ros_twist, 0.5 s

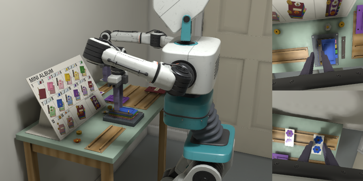R 605 -392 47, 1 0 -100, -8 -100 0, 39. L 369 24 70, 0 0 -100, -3 -100 0, 26. Base. Camera -188 1409 728, 30 -88 -36, -95 -32 0

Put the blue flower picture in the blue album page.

right_twist: {linear: {x: -0.114, y: 0.166, z: 0.058}, angular: {x: 0.00, y: 0.00, z: 0.00}}
right_gripper: {position: 0.036}
left_twist: {linear: {x: 0.084, y: 0.125, z: 0.007}, angular: {x: 0.00, y: 0.00, z: 0.67}}
left_gripper: {position: 0.041}
cmd_vel: {linear: {x: 0.000, y: 0.000}, angular: {z: 0.000}}
